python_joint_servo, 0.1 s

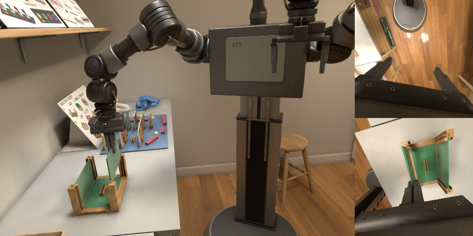R joints 110 -9 124 100 56 14 -26, 515 -417 185, 0 0 -100, 46 -89 0, 3. L joints 141 26 -99 129 -69 44 -162, 356 151 439, 0 0 -100, 0 100 0, 110. Torso joints 766. Base. Camera 1134 149 576, -84 -41 -34, -41 91 -8
right.servo_j([1.923, -0.161, 2.172, 1.746, 0.981, 0.252, -0.459])
right.gripper.move(0.003)
left.servo_j([2.453, 0.453, -1.720, 2.258, -1.210, 0.760, -2.822])
left.gripper.move(0.110)
torso.move(0.766)
base.move(0.000, 0.000, 0.000)

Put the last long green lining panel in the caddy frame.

right.servo_j([1.853, -0.148, 2.200, 1.715, 0.955, 0.196, -0.446])
right.gripper.move(0.000)
left.servo_j([2.452, 0.453, -1.720, 2.258, -1.210, 0.759, -2.823])
